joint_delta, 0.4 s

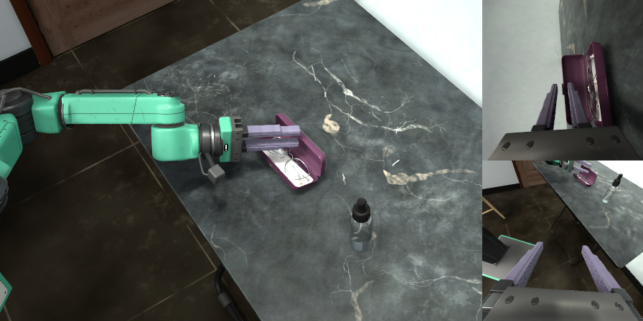R joints 58 35 -39 93 105 -91 127, 485 -38 129, -16 75 -64, 98 22 2, 80. L joints 131 123 -134 103 -164 13 -32, 483 544 74, 92 36 -19, -14 -16 -98, 20. Torso joints 608. Camera 705 -246 1064, -24 57 -78, 96 25 -12

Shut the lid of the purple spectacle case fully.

R500500500499500500500500 L399499594559566528488500
